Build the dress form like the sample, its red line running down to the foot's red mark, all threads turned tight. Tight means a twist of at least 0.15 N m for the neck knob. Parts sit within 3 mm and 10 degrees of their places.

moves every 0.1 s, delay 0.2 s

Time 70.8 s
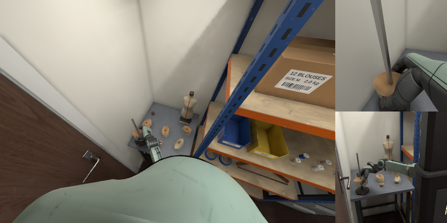C552 R440714358435575510516500599076t519509649i527604650m505604650r484600645e506665241 E521552

hold
Rt501515499i500491500m500495499r500499500
Rt499500500i500499500m500499500r500500501
Rt500499500i500501500m500501500r500501500
hold
Rt500501500i500501500m500501500r500502499
R501499500t500500501i500501500m500502500r500502500
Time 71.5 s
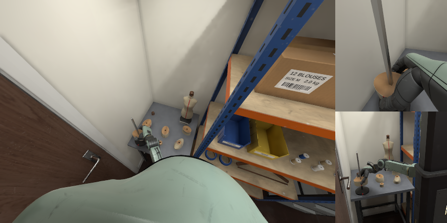C552 R440714358435576510516500599080t519507648i527606650m505605650r484600646e506665241 E521552

R504495500t500496500i500505500m500505500r500505500
R509490499t500491500i500509500m500508500r500511500
R515483497t500490500i500509500m500509500r500513500
R518479497t500494500i500505500m500505500
R516482497i500501500
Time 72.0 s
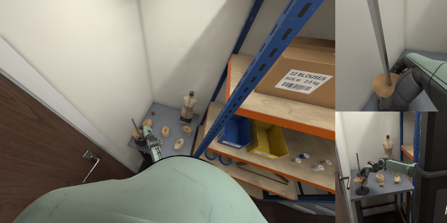C552 R442712357435576510516500599089t519503649i527611650m505611650r484607646e506665240 E521552

R511488498
R505494500i500499500
hold
R500500500
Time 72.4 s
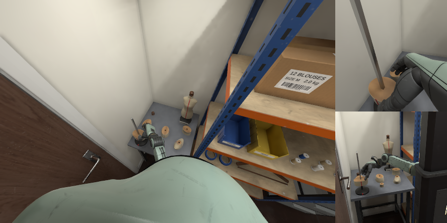C552 R448705356435575510516500599100t519497649i527616650m505616650r484616646e507665237 E521552

hold
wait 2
R503501502500497499500t500503500i500497500m500497500r500497500
R506501504500494497500t500507501i500496501m500498500
R511502507500489495500t500501500i500499500m500499500r500499500
